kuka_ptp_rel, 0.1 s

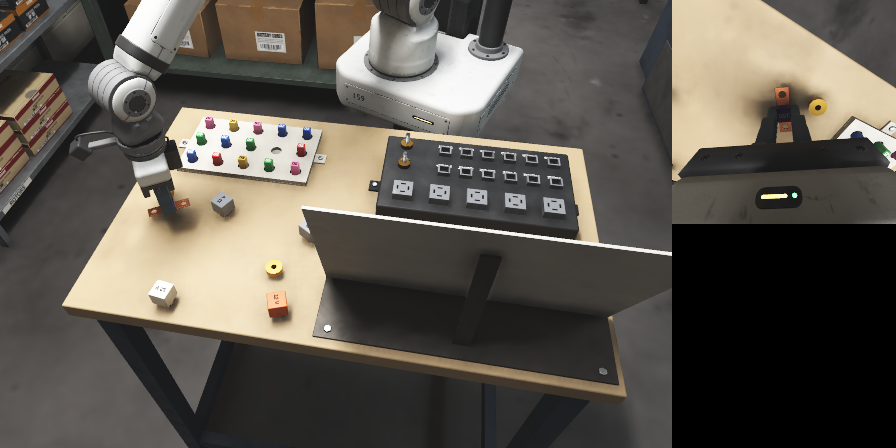R joints 13 42 87 0 51 -157, 651 -139 35, 0 0 -100, -59 -81 0, 18. Torso joints 483. Base. Camera 1002 433 679, -54 -36 -76, -53 85 -2

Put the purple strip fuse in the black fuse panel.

PTP_REL {A1 -0.52, A2 -1.86, A3 1.90, A4 0.02, A5 -0.10, A6 4.22}
GRIP(0.0)
